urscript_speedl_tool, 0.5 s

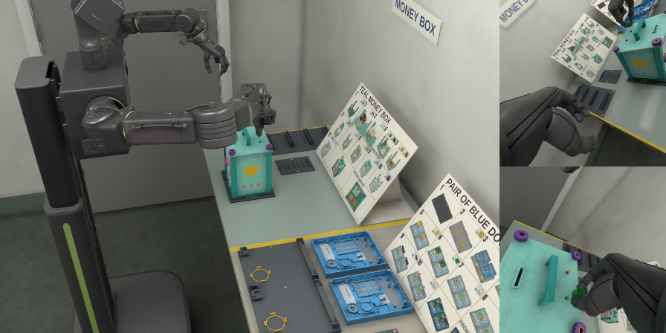R 17 878 1433, 0 100 -1, 31 1 95, 3, tips 13 29 104, 14 50 105, 5 38 53, -8 35 47, -18 35 43. L -136 828 1767, 0 100 -1, -96 1 29, 30, tips 13 -18 104, 20 -60 105, 5 -60 105, -8 -34 56, -18 -33 50. Base. Camera 1092, -1 58 82, 100 2 0

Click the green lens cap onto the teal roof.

speedl(in_tool([-0.001, 0.000, 0.001, 0.02, 0.00, -0.01]), a=5) # right
rq_move(255) # right
set_thumb([0.003, 0.001, 0.001]) # right
set_index([0.000, 0.000, 0.000]) # right
set_middle([0.000, 0.000, 0.000]) # right
set_ring([0.000, 0.000, 0.000]) # right
set_little([0.000, 0.000, 0.000]) # right
speedl(in_tool([0.001, 0.000, 0.000, 0.00, 0.00, 0.00]), a=5) # left
rq_move(161) # left
set_thumb([0.000, 0.000, 0.000]) # left
set_index([0.000, 0.000, 0.000]) # left
set_middle([0.000, 0.000, 0.000]) # left
set_ring([0.000, 0.000, 0.000]) # left
set_little([0.000, 0.000, 0.000]) # left
set_base([0.000, 0.000, 0.000])
